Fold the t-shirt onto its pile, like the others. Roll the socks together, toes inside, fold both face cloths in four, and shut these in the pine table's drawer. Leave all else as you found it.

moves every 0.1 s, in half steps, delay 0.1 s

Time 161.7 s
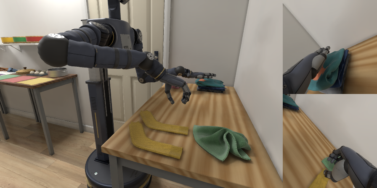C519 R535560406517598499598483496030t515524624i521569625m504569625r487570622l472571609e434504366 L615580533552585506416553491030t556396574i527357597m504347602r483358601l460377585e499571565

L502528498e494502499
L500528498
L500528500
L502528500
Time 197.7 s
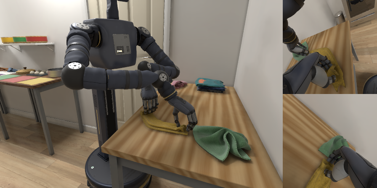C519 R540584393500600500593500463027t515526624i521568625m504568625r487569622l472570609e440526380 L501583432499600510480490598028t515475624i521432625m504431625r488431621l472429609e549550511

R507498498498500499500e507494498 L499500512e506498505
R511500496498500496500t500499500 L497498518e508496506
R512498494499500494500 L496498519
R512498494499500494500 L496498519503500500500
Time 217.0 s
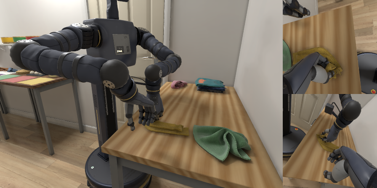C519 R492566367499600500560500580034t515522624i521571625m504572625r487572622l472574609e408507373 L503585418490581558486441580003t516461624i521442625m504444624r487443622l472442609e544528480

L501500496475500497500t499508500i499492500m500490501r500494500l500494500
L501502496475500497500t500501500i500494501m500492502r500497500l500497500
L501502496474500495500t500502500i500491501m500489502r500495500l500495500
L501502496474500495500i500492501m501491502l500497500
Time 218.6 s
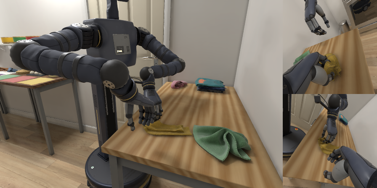C519 R492566367499600500560500580034t515522624i521571625m504572625r487572622l472574609e408507373 L504584412501600493483508598013t516460621i521433624m504430625r487432621l472429609e555536499

L501492498490500497500t499505503i500499501m500500501r500501500
L500484503494500498500t499511504i500499501
L500478503494500498500t499520504i500493501m500495501r500495500l500495500
L500474503493498500500t499517503i500496501m500498501r500497500l500497500
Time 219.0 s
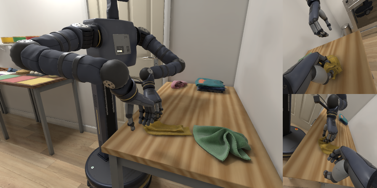C519 R492566367499600500560500580034t515522624i521571625m504572625r487572622l472574609e408507373 L504583411503599485483515597010t516459621i521435624m504432625r487433621l472431609e555537501

L499474504493498500500t500516502i500492501m500494501r500493500l500493500
L499476504494500498500t500506500i500498500m500499500r500498500l500499500
L496480515496500499500t500506500i500495500m500495500r500495500l501495500
L496488529496500499500t500500499i500501500m500500499r500501500l501501500e511500518
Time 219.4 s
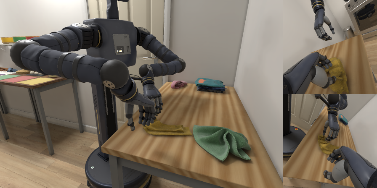C519 R492566367499600500560500580034t515522624i521571625m504572625r487572622l472574609e408507373 L504577411504598480483520596036t515478625i521428626m504428626r487427622l472425609e556537502

L493494540493500500500t500504500i500496500m500496500r500496500l500496500e513504527
L492494541493500500500l500497500
L495496531496500499500r500497500
L498500513
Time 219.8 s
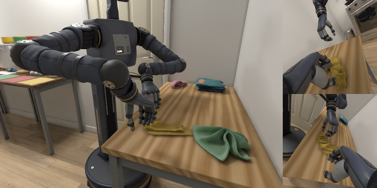C519 R492566367499600500560500580034t515522624i521571625m504572625r487572622l472574609e408507373 L503575419504597475483525595041t515481624i521425625m504425625r487424622l472423609e558538508

Lt500501500
hold
Lt500499500i500501500m500501500r500501500l500501500
L501502498503504500500t500496500i500502500
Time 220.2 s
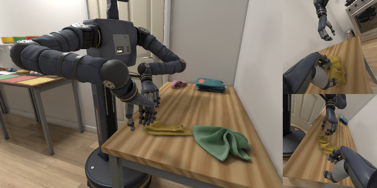C519 R492566367499600500560500580034t515522624i521571625m504572625r487572622l472574609e408507373 L503575420505597475483526595044t515482624i521424625m504424625r487423622l473421609e559538509

L502510497507506500500t501491499i500504500m500502500r500503500l500503500
L504514495512508501500t500497500i500502500m500501500
L504514495513508502500t501491498i500505499m500504499r500503500l500503500
L504512495513508502500t499500500i500501500m500501500
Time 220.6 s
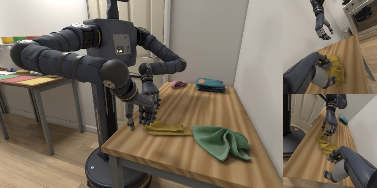C519 R492566367499600500560500580034t515522624i521571625m504572625r487572622l472574609e408507373 L503577420503598479487521597035t516476624i521427625m504425625r487426622l472424609e559537508

L504514495512508501500t500495499i500504499m500502499r500503500l500503500
L502514494512508501500t499503501i500499500m500499500r500505500l500505500
L502514494513508500500t500495500i500503500m500502500
L504514495510506500500t500503501i500500501m500502501r501500500l501500500
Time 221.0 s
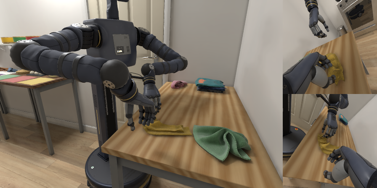C519 R492566367499600500560500580034t515522624i521571625m504572625r487572622l472574609e408507373 L504580419501599489492511599030t515473623i521430625m504427624r487429622l472427609e560534505

L501512498t500497499i500502500m500501500r500501500l500501500
L500512500t500504500i500499500m500501500r500498500l500498500
L500512500m500501500
L500514500t500504501i500499500
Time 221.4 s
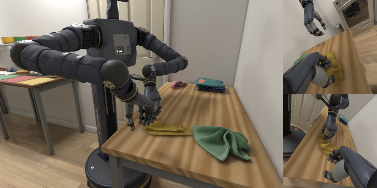C519 R492566367499600500560500580034t515522624i521571625m504572625r487572622l472574609e408507373 L504583418501600493495507600028t515473623i521431625m504429625r488431622l472429609e560534504

L500514500
L500510500
L500504500
hold
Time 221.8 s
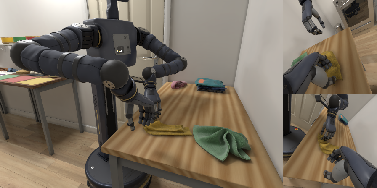C519 R492566367499600500560500580034t515522624i521571625m504572625r487572622l472574609e408507373 L504586418501600493495507600032t515477624i521430625m504430625r487429622l472427609e559535505

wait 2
L500502500
L500504500
L500506500i501500501
L500506500
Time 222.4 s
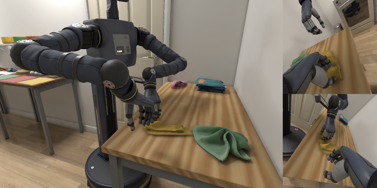C519 R492566367499600500560500580034t515522624i521571625m504572625r487572622l472574609e408507373 L504586418501600493495507600032t515477624i521430625m504430625r487429622l472427609e559535505

hold
hold
L500506500
Li500499500
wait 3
Lt500499500i500501500r500503500l500503500
L500506500t500493499i500504499m500502500r500506500l500506500
Lt501486497i500507498m500503499
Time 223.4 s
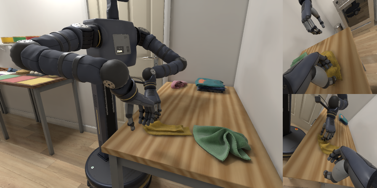C519 R492566367499600500560500580034t515522624i521571625m504572625r487572622l472574609e408507373 L504586418501600493495507600032t515477624i521431625m504430625r487431622l472429609e559536505

Lt501483496i500509498m500504499r500504500
L500506500t502483495i499510498m500505499r500503500l500502500
L500506500t501487496i499509498m500505499l500502500
Lt501493498r500503500l500503500
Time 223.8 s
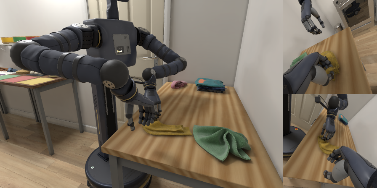C519 R492566367499600500560500580034t515522624i521571625m504572625r487572622l472574609e408507373 L504587418501600493495507600008t516460620i521439624m504435624r487436622l472434609e559536505

Lt500499500i500504499m500502500r500503500l500504500
L502508501t500503501i500502500r500503500
Lt500505502i500501501m500500501
L500506503502500501500t500505502i500500501l500501500
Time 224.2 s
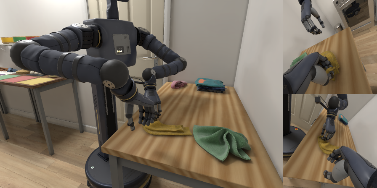C519 R492566367499600500560500580034t515522624i521571625m504572625r487572622l472574609e408507373 L504587417501600492495508600007t516460621i521440624m504437624r487440622l472438609e558536504

Lr500501500
L500508500t500499500i500502500m500501500r500502500l500502500
L501508498t500493498i500505499m500503499
Lt501489496i500506498m500503499
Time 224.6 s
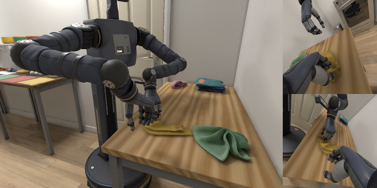C519 R492566367499600500560500580034t515522624i521571625m504572625r487572622l472574609e408507373 L504587417500600492495508600010t516464623i520441624m504437624r487441622l472439609e558536504

L500508500t502481493i500510497m500505499r500501500
L500506500t502480491i500512496m500506498l500501500
L500506500t503479490i499513495m501506498r500501500
Lt503478489i499515494m501507497r500502500l500502500
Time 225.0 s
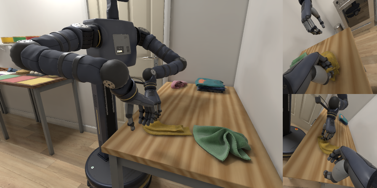C519 R492566367499600500560500580034t515522624i521571625m504572625r487572622l472574609e408507373 L504587417500600492495508600002t516458621i521442624m504440624r488442622l472440609e558536504

L500506497
Lt503478489i500516494
L501506498m500506498r500501500l501501500
L501506498t503477489
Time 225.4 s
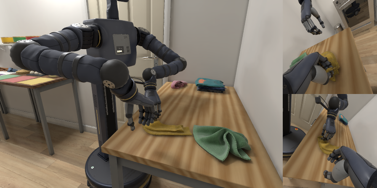C519 R492566367499600500560500580034t515522624i521571625m504572625r487572622l472574609e408507373 L504587417500600493495507600001t516458621i521442624m505442623r488444622l472442609e558536504

Lm500507498r500501500l500501500
Li498516494r500501500l500501500
Lt503476488i498517494l500501500
L500504500m500507497r500501500l500501500
Lm500507497r500501500l500501500
Lt504475488i500518493r500502500l500502500
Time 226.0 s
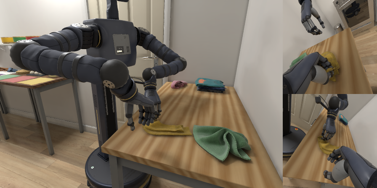C519 R492566367499600500560500580034t515522624i521571625m504572625r487572622l472574609e408507373 L504586416500600493495507600001t515458622i520442625m504443624r488446622l472444609e558536504

L501506498m501507497
hold
L500506500t503474487i498518493m500507497
Lr500501500
L499500502l500501500
L501498506t503473486i498519492m501507497
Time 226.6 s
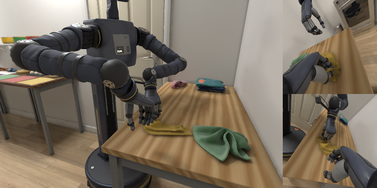C519 R492566367499600500560500580034t515522624i521571625m504572625r487572622l472574609e408507373 L504586416500600493495507600000t516458622i522443625m504444624r488448622l472446609e558535504

L502498511
L502494514
L504492515
L506494519500502500500m500508497
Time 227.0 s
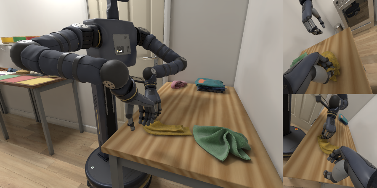C519 R492566367499600500560500580034t515522624i521571625m504572625r487572622l472574609e408507373 L504585418500600493495507600000t517457622i524443626m504444624r488448622l472447609e559535505

L508498523500506500500
L507500528500506500500r500501500
L508500526500506500500l500501500
L507500525500508500500
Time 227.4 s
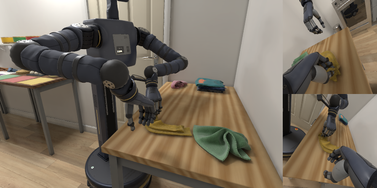C519 R492566367499600500560500580034t515522624i521571625m504572625r487572622l472574609e408507373 L506585423500600493498507600000t517457622i525443626m504445624r488448622l472447609e562535510

L507500525500508500500
L507500528503506500500
L507500528502506501500
L508500526500506500500
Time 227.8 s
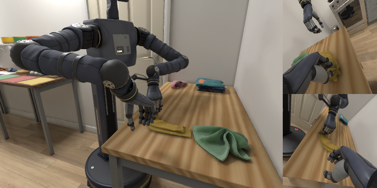C519 R492566367499600500560500580034t515522624i521571625m504572625r487572622l472574609e408507373 L507585429500600493503507600000t517457622i525443626m504445624r488449622l472447609e565533515

L509500524500506500500e513486522
L511500523500506500500
L515500523500508500500
L515500523500508500500
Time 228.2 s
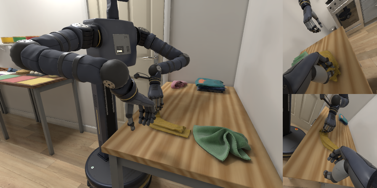C519 R492566367499600500560500580034t515522624i521571625m504572625r487572622l472574609e408507373 L509585434500600493508507599000t517457622i525443626m504445624r488449622l472448609e567531520

L515500523500508500500
L515500523500508500500
L515500523500506500500
L515500523502506501500
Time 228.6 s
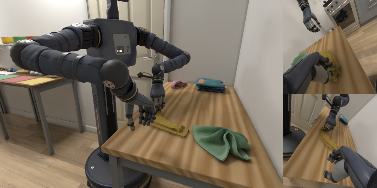C519 R492566367499600500560500580034t515522624i521571625m504572625r487572622l472574609e408507373 L513585439499600493514507599000t517457622i525443626m504445624r488449622l472448609e570528527

L515500523502508501500
L516500522500508500500
L516500522500508500500
L517500520500508500500
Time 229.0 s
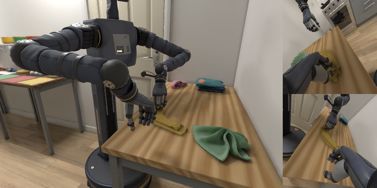C519 R492566367499600500560500580034t515522624i521571625m504572625r487572622l472574609e408507373 L516585444499600493519507598000t517457622i525443626m504445624r488449622l472448609e572525533

L519500521500506500500
L519500521500506500500
L519500519500508500500
L519500519500508500500e510472517
